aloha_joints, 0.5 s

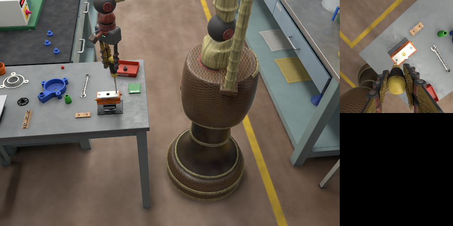R joints -31 -1 29 92 0 59 146, 482 270 1119, 2 1 -100, 90 -43 1, 31. Torso joints 236. Base. Camera 140 1290 1974, 6 -67 -74, -99 -11 2
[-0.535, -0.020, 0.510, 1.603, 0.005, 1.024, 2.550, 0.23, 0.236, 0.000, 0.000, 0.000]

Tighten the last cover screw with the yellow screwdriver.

[-0.539, -0.038, 0.503, 1.612, 0.010, 1.040, 1.956, 0.00, 0.236, 0.000, 0.000, 0.000]
